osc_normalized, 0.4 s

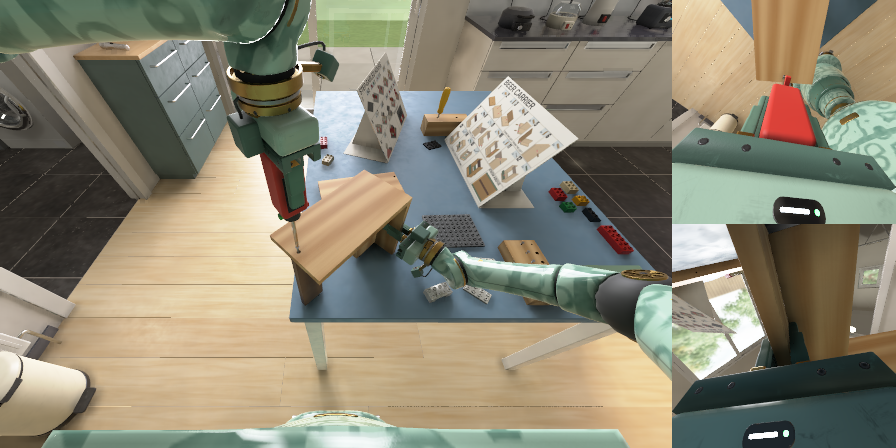R 573 -139 106, 70 72 1, -72 70 0, 15. L 394 69 391, 2 2 -100, -80 -60 -3, 42. Base. Head 0 50. Camera 129 0 630, 64 0 -77, 0 -100 0

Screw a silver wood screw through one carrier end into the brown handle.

[0.000, 0.000, 0.000, 0.000, 0.000, 0.000, 1.00, 0.002, 0.002, -0.029, 0.000, 0.000, 0.000, 0.42, 0.000, 0.000, 0.000, 0.000, 0.000]
